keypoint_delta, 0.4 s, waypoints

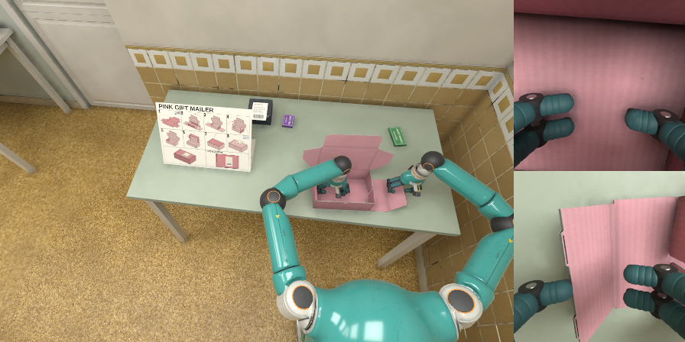R 556 1110 547, -13 99 1, -99 -13 7, 41, tips 0 -31 129, 12 27 131, -12 28 131. L 289 1171 570, 1 100 -1, -100 1 5, 41, tips 0 30 130, 12 -29 131, -12 -29 131. Base. Camera 1174, -3 86 51, 100 3 0

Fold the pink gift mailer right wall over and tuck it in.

R488484503492499500503499499t500505499i500500500m500500500 L500513501486500498508502497t500503502i500494504m500490506 B500500500
